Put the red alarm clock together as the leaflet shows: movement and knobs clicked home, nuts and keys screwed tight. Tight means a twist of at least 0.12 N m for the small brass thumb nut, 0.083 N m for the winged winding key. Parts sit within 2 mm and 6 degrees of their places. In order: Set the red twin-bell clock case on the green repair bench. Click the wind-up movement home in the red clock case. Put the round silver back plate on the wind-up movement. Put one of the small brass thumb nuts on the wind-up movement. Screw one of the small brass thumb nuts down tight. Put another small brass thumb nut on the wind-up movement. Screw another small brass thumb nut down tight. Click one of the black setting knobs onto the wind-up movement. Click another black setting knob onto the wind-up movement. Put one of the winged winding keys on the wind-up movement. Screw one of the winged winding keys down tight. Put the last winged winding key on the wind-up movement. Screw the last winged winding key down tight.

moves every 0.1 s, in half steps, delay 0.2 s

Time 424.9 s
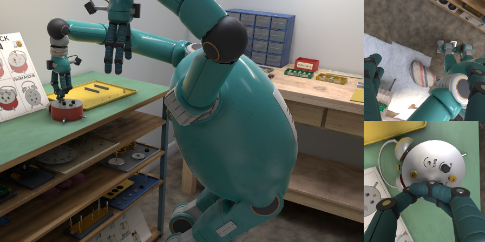C521 R403619611500600500549500413000t500497641i512489627m488505642e447573669 L470556498499600500511500599126t500575645i512426647m488426647e527535466

R501508492500612500500
R499508492500612500500
R499508492500612500500e500496498
R497508492500612500500e501494496
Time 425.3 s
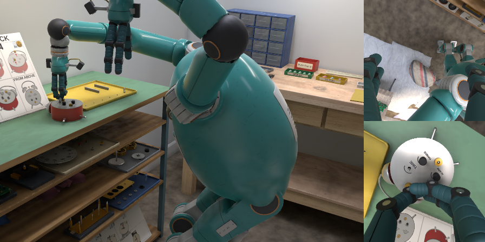C521 R403619610500600500479500402000t500497641i512489627m488505642e447573668 L470556498499600500511500599126t500575645i512426647m488426647e527535466

R495508493498612500500e499500496
R495508493498612500500e499496496
R495508495500610500500
R493508495500612500500
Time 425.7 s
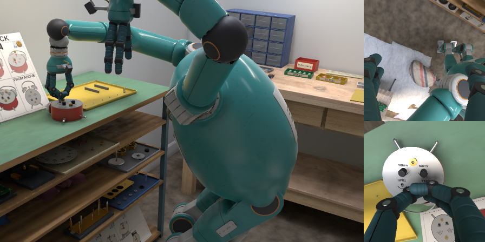C521 R403619609500600500414500448000t500497641i512489627m488505642e447571667 L470556498499600500511500599126t500575645i512426647m488426647e527535466

R492508497500612500500
R492508499500612500500e500498498
R494508501500612500500e502492498
R494508501500612500500e502494500
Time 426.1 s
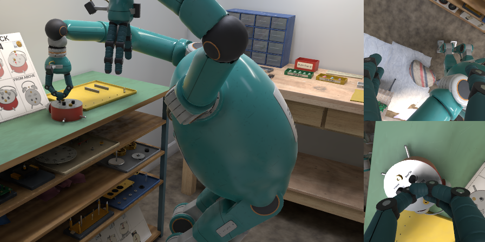C521 R402619608500600500404500527000t500497641i512489627m488505642e447570666 L470556498499600500511500599126t500575645i512426647m488426647e527535466

R494508503500610500500e502494500
R496508503500612502500
R495506505500612502500
R497504506500612500500
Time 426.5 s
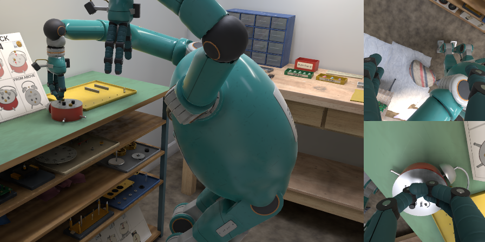C521 R400619609501600500455500589000t500498641i512489627m488505642e447568666 L470556498499600500511500599126t500575645i512426647m488426647e527535466

R499500506500604500500
R499500504500566500500
R500500502500526500500
hold
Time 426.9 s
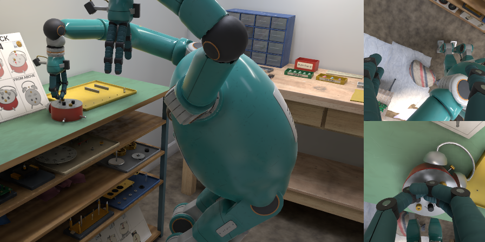C521 R400619610500600500529500596000t500498641i512489627m488505642e448568666 L469556498499600500511500599126t500575645i512426647m488426647e527535466

hold
Rt500490505m500508502
Rt500492501m500511504
hold
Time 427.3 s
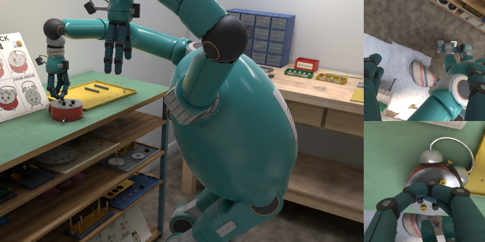C521 R400619610500600500534500594000t500495643i512488627m488506642e448568666 L469556498499600500511500599126t500575645i512426647m488426647e527535466

Rt500493500m500511504
Rt500496499m500504501
Rt500499499m500500501
Rm500497500
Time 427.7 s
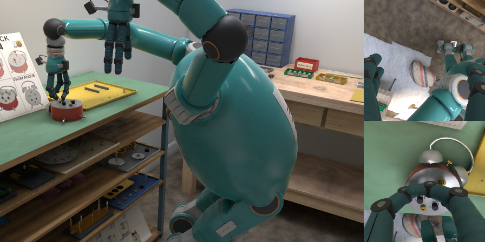C521 R400619610500600500534500594000t500488643i512486624m488518647e448568666 L469556498499600500511500599126t500575645i512426647m488426647e527535466

Rt500501500
Rt500500501
hold
hold
Rt500501500
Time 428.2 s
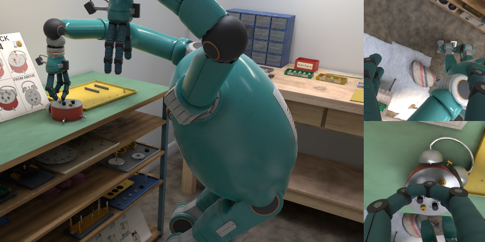C521 R400619610500600500533500594000t500487644i512486624m488515647e448568666 L469556498499600500511500599126t500575645i512426647m488426647e527535466

R500498500
R500488500t500501500
R500478500500492500500t500500501
R500482498500454500500e503486496
R501490496500412500500t500499501
R501496496500392502500
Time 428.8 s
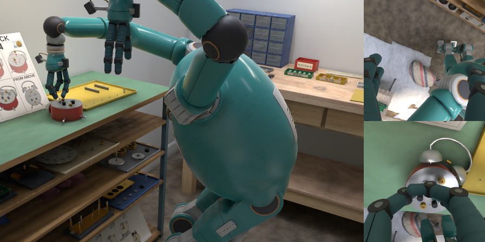C521 R400616610500600500527500596000t500486645i512486624m488515647e448566666 L469556498499600500511500599126t500575645i512426647m488426647e527535466

R503500496500388500500t500499500
R503502496500388500500e496508497
R503500494500388500500
R504500497500388500500
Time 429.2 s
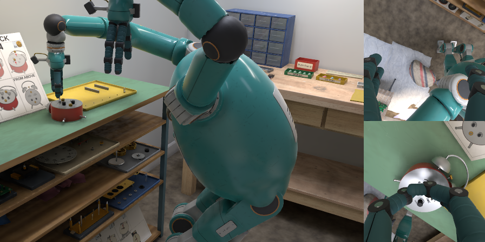C521 R400616609500600500442500582000t500484645i512486624m488515647e447567666 L469556498499600500511500599126t500575645i512426647m488426647e527535466

R506502497502388500500e500502500
R506500499502388500500
R504498501500388500500
R504498501500388500500
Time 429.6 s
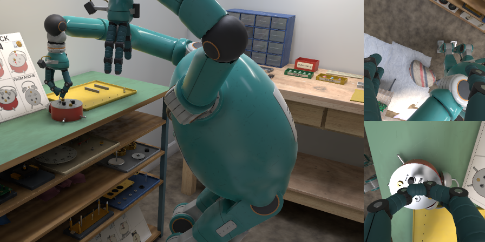C521 R401616608500600500403500522000t500484645i512486624m488515647e447568666 L469556498499600500511500599126t500575645i512426647m488426647e527535466

R506502503500386500500e499502504
R506502503500388500500
R503500504500388500500
R503502504502388500500
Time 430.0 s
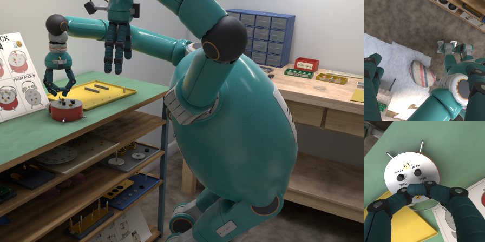C521 R403616608500600500425499434000t500484645i512486624m488515647e447570667 L469556498499600500511500599126t500575645i512426647m488426647e527535466

R501500504502388500500
R501500504502388498500e500500502
R499500506500388500500
R497498506500388500500
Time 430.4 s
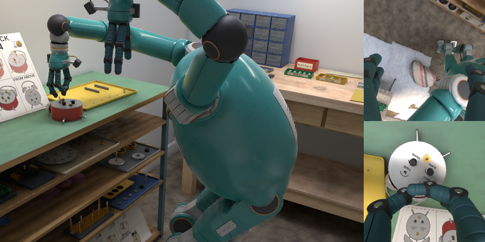C521 R403616609500600500488500401000t500484645i512486624m488515647e447571668 L469556498499600500511500599126t500575645i512426647m488426647e527535466

R497500506500388500500
R497500504502386500500e500502500
R497500504502388500500
R496500503500388500500
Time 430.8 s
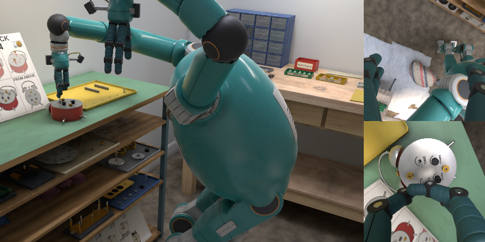C521 R403616610500600500573500431000t500484645i512486624m488515647e447573668 L469556498499600500511500599126t500575645i512426647m488426647e527535466

R494502501500388500500
R494500499500386500500e499498496
R494500499502388500500
R494500499502388500500
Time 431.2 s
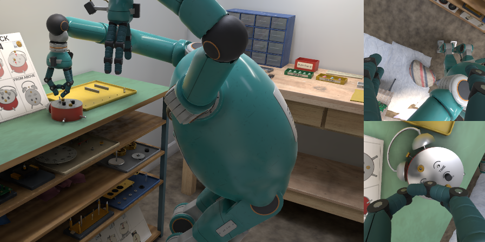C521 R402616611500600500600500497000t500484645i512486624m488515647e447574668 L469556498499600500511500599126t500575645i512426647m488426647e527535466

R496502497500394500500
R498510498500434500500
R498518500500476500500
R500518500
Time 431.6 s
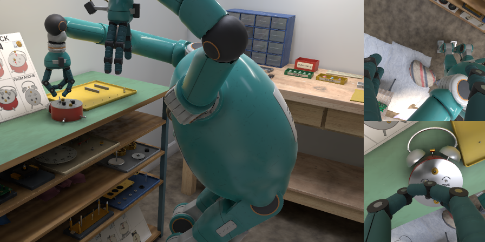C521 R401617610500600500571500570000t500484645i512486624m488515647e447575667 L469556498499600500511500599126t500575645i512426647m488426647e527535466

R500510500
R500504500
hold
hold
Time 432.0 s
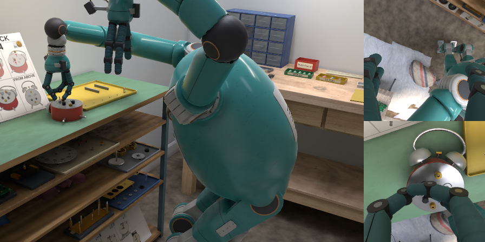C521 R401619610500600500570500572000t500484645i512486624m488515647e446576667 L469556498499600500511500599126t500575645i512426647m488426647e527535466

hold
Rt500515494m500488495
Rt500516493
Rt500516493m500489495
Rt500514493m500489494
Rt500513494m500489494
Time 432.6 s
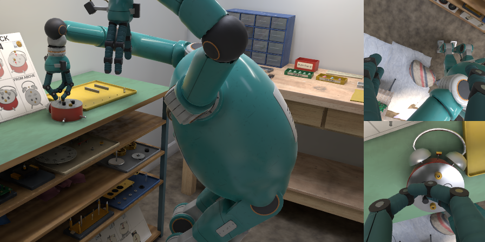C521 R401619610500600500570500571000t500492642i512488625m488506643e446576667 L469556498499600500511500599126t500575645i512426647m488426647e527535466

Rt500513494
Rt500513494
hold
hold
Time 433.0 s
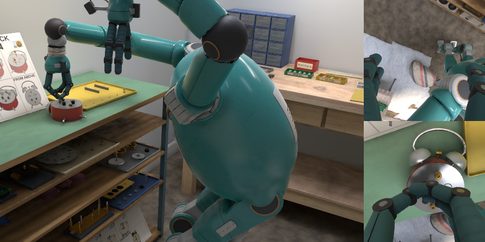C521 R401619610500600500570500571000t500496641i512489626m488503641e446576667 L469556498499600500511500599126t500575645i512426647m488426647e527535466

Rt500511494
Rt500510494
Rt500510494
R500500502500502500500t500510495
R500504500500512500500t500514493
R500508500500528500500e500496500
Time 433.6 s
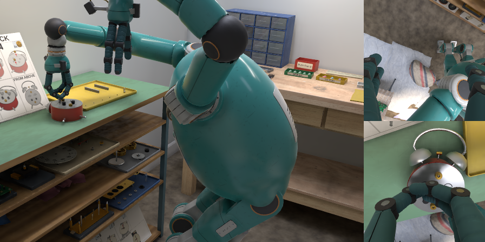C521 R400619610500600500571500570000t500496642i512489626m488504642e446576667 L469556498499600500511500599126t500575645i512426647m488426647e527535466

R502508502500560500500e501496504
R503508504500592500500e503500508
R506508503500608498500m500489495e501500504
R508508503500612498500
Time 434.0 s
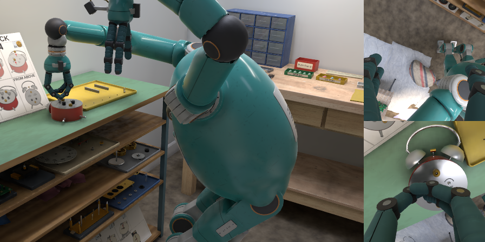C521 R401619611499600500596501526000t500498642i512489627m488505642e447576668 L470556498499600500511500599126t500575645i512426647m488426647e527535466

R508508501500612500500
R508508499500612498500
R508508497500612498500e500496500
R506508497500612498500
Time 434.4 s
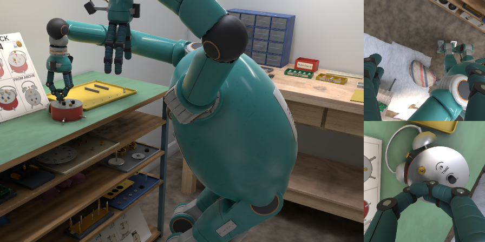C521 R402619611499600500590501456000t500497642i512489627m488505642e447575669 L470556498499600500511500599126t500575645i512426647m488426647e527535466

R507508495500610498500
R505508493498612500500
R505508493498610500500
R503508492498612498500e500494498
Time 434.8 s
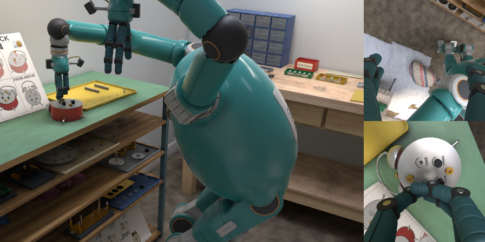C521 R403619610499600500519500402000t500497642i512489627m488505642e447575669 L470556498499600500511500599126t500575645i512426647m488426647e527535466

R501508490500612498500
R499508492500612500500
R499508492498612500500
R497508494498612500500
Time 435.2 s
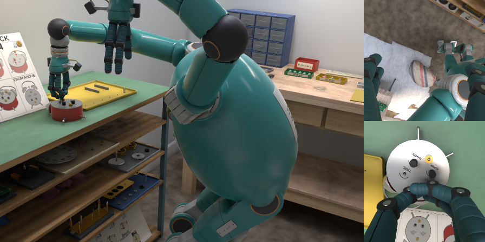C521 R403619609499600500441500419000t500497642i512489627m488505642e447573668 L470556498499600500511500599126t500575645i512426647m488426647e527535466

R495508493498612498500e499496494
R495508493498612500500e497492492
R495508495498612500500e499496496
R492508497498612500500e499498496
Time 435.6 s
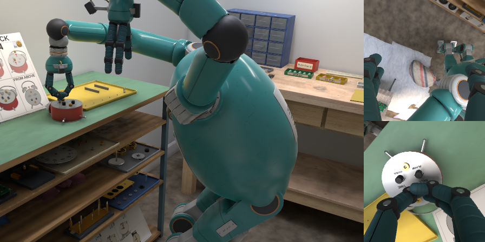C521 R402619608500600500402500478000t500497642i512489627m488505642e447572667 L470556498499600500511500599126t500575645i512426647m488426647e527535466

R492508499500610500500e500498498
R494508499500612500500e499498496
R494508501498612500500e500496502
R494508503498612500500
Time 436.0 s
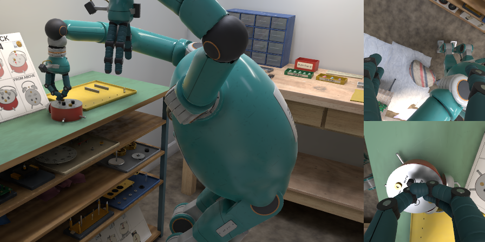C521 R401619608500600500417500556000t500498642i512489627m488505642e447571666 L470556498499600500511500599126t500575645i512426647m488426647e527535466

R496508503500612500500
R495508505500612500500
R497504506500612500500
R499500506500604500500e503492504
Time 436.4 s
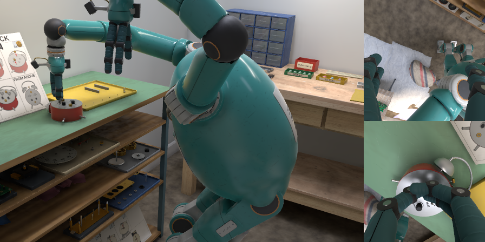C521 R400619609500600500495500600000t500498642i512489627m488505642e447570666 L470556498499600500511500599126t500575645i512426647m488426647e527535466

R499500504500566500500
R500500502500526500500
hold
hold
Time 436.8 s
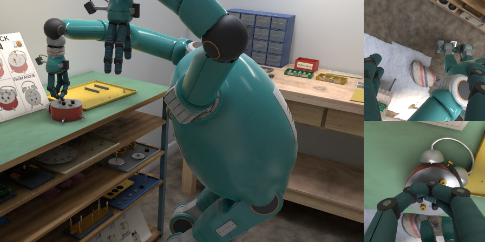C521 R400619610500600500535500594000t500498642i512489627m488505642e447569667 L470556498499600500511500599126t500575645i512426647m488426647e527535466

Rt500490505m500508502
Rt500489503m500510503
Rt500490502m500512504
Rt500493500m500512504
Rt500496499m500504502
